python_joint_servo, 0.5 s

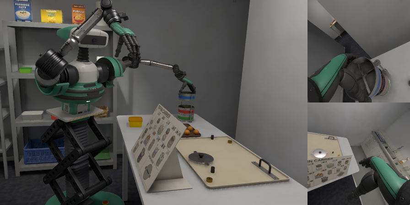R joints 113 33 -52 92 71 -115 49, 494 -136 1275, 0 0 -100, 100 0 0, 96, tips 15 -12 123, 21 106 124, 4 106 125, -13 107 122, -28 104 102. L joints 52 110 -63 71 92 -45 29, 316 806 963, 0 0 -100, -53 -85 -1, 96, tips 16 24 117, 21 -114 119, 4 -115 120, -13 -112 119, -28 -108 100. Torso joints 231. Base. Camera 1206 -971 1312, -55 81 -21, 82 57 3
right.servo_j([1.979, 0.573, -0.907, 1.610, 1.239, -2.012, 0.855])
right.gripper.move(0.096)
right.move_thumb(0.015, -0.012, 0.123)
right.move_index(0.021, 0.106, 0.124)
right.move_middle(0.004, 0.106, 0.125)
right.move_ring(-0.013, 0.107, 0.122)
right.move_little(-0.028, 0.104, 0.102)
left.servo_j([0.907, 1.922, -1.103, 1.235, 1.609, -0.780, 0.512])
left.gripper.move(0.096)
left.move_thumb(0.016, 0.024, 0.117)
left.move_index(0.021, -0.114, 0.119)
left.move_middle(0.004, -0.115, 0.120)
left.move_ring(-0.013, -0.112, 0.119)
left.move_little(-0.028, -0.108, 0.100)
torso.move(0.231)
base.move(0.000, 0.000, 0.000)

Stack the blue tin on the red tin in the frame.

left.servo_j([0.903, 1.917, -1.127, 1.241, 1.607, -0.754, 0.525])
left.move_thumb(0.012, 0.009, 0.122)
left.move_index(0.019, -0.095, 0.125)
left.move_middle(0.004, -0.105, 0.123)
left.move_ring(-0.011, -0.102, 0.122)
